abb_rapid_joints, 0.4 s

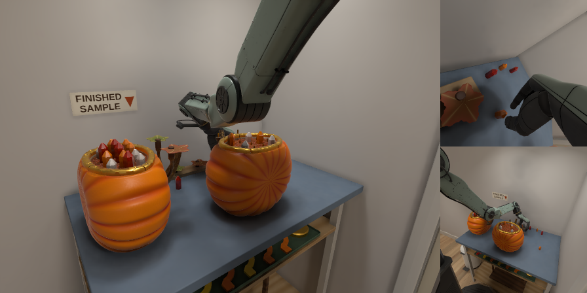R joints 22 33 53 -41 -85 61, 579 -347 59, -33 -3 -94, 7 -100 0, 9, tips 19 36 148, 21 76 150, 8 53 89, -13 49 79. Torso joints 750. Base. Camera -13 336 414, 64 -70 -31, -74 -68 2
MoveAbsJ [21.9,32.8,53.2,-41.3,-85.2,60.7], vmax, fine, tool0;
g_MoveTo 8.9;
Set_thumb [19.2,36.2,148.5];
Set_index [20.7,75.9,150.4];
Set_middle [7.7,52.6,89.4];
Set_ring [-13.4,48.6,79.2];
Set_torso [749.9];
Set_base [0.0,0.0,0.0];

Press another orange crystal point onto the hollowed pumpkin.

MoveAbsJ [21.8,34.7,44.7,-41.9,-80.3,65.3], vmax, fine, tool0;
g_MoveTo 12.8;
Set_thumb [19.2,33.2,148.5];
Set_index [20.7,78.6,150.4];
Set_middle [7.7,53.0,89.8];
Set_ring [-13.4,48.5,79.3];
Set_base [-0.2,0.0,0.0];
